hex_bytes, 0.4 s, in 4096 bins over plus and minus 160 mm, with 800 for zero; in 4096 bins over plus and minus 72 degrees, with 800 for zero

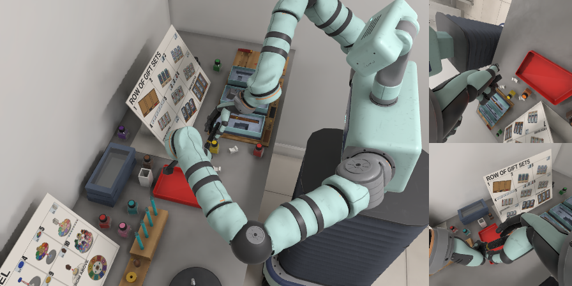R -8 840 682, -47 67 -58, -40 43 81, 39, tips 13 13 104, 20 66 105, 5 65 105. L -67 923 664, -39 70 60, -86 -50 3, 0, tips 45 -84 65, 19 -39 47, 4 -38 45. Base. Camera 1142, 0 79 61, 100 0 0

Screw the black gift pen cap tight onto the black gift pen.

7FA7FA7FA8007EB471A838038457FF8007DD8008007EB8008058027F78027FC800FFF800800800800800800800800800800800800
